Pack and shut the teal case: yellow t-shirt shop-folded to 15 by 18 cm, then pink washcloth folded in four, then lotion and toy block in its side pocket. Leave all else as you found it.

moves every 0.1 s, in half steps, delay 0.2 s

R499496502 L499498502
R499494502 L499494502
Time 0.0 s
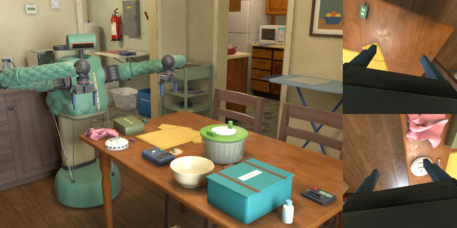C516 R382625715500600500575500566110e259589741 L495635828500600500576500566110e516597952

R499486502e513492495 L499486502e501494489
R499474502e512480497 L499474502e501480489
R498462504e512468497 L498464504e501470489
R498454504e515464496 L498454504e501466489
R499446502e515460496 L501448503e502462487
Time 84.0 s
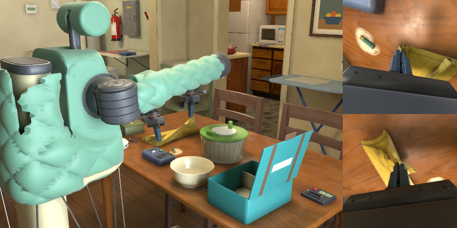C516 R528649742500600500552500414004e546555621 L482672704517596478441527576003e356585749

R516522474500482500500 L507506488511500509500
R512520479500486500500 L506506489508500506500
R510512485500490500500 L504504493505500504500
R505504491500494500500
hold
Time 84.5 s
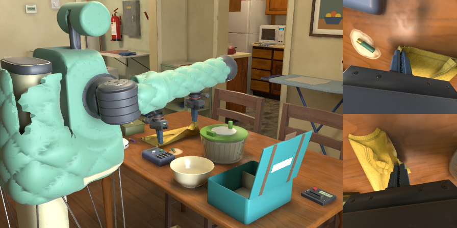C516 R533655735499600500567500426004e552558615 L484674701509599488439515578003e366586750

L500496497
hold
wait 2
R495498503500504500500 L498496499498500499500
R490500510501510498500 L496496502495500496500
R483504517501516498500 L492496506492500494500
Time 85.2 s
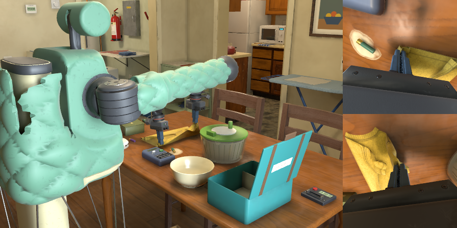C516 R533655735499600500568500427004e552558616 L484675701509599488439515578003e365586750

R481506520500520500500 L491496508489500491500
R478510523500522500500 L491498508488500490500
R478512523500520500500 L492498506486500489500
R482514522501518498500 L493496505488500490500
R482516522501518498500 L493496505488500490500
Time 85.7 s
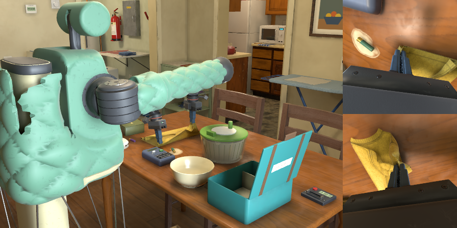C516 R528658741500600500555500417004e546561622 L482675703516597480441526576003e356587749

R483518520500518500500 L495498503486500489500
R482518519500516500500 L495498503486500489500
R481520520500516500500 L495498506486500489500e480500496
R482520522503518500500 L495498506488500490500e483502496
R482518522503518500500 L493498505488500490500
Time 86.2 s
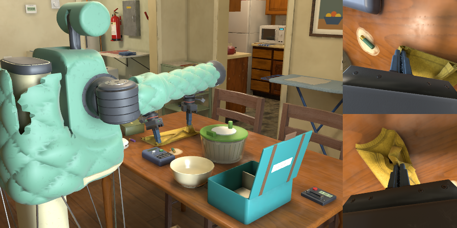C516 R524663747500600499541499409004e539566628 L481674705525591468444541572003e348587748

R483514520500516500500 L493498505488500490500
R481516520500514500500 L493500505488500490500
R481516520501514498500 L495500506489500491500
R482514522501514498500 L493500505489500491500
R482514522500514500500 L495500503489500491500
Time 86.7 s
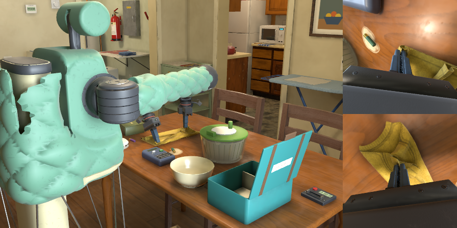C516 R519669753500600500527500404004e532571634 L479675707533585458448553567003e342589746

R481512520500514500500 L495500503489500491500
R484510516501512498500 L496500505491500492500
R490504512501510498500 L497498503494500495500
R494504508 L497500500495500496500
R496500502502502501500
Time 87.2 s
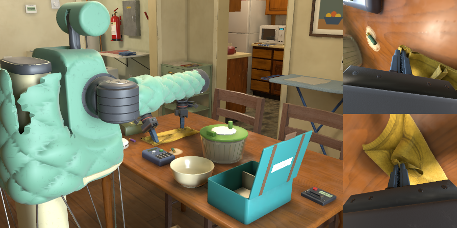C516 R515673759500600500516500401004e524576639 L478676709539578450453563562003e338590745

hold
hold
hold
R505488491500496500500 L501494496503500503500
R510476485500488500500 L501490496506500505500
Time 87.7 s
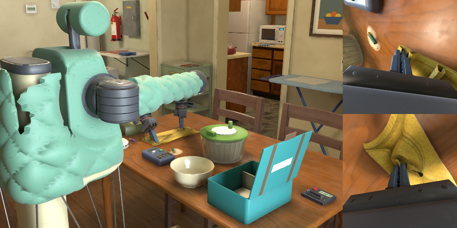C516 R514674760500600500514500401004e523577639 L478676709540576449453565561003e337590744

R518462476500480500500 L502486491509500508500
R520458470500476500500 L503486490512500510500
R521456468500472500500 L505486491514500511500
R521462468500472500500 L504486493514500511500
R521468468500472500500 L502488491514500511500
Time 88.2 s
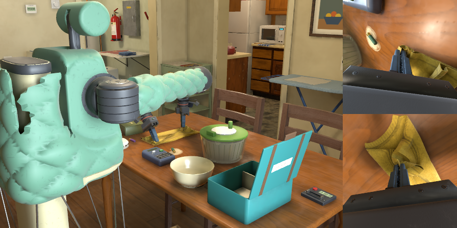C516 R517668756500600500527500404004e530571635 L478674708536581454450558564003e339589745

R520474467500472500500 L505490491514500511500e535490511
R521480468500470500500 L506494489512500510500
R522482467500468500500 L506494489515500510500
R524484465500468500500 L506496489515500510500
R522486467500468500500 L506496489514500511500
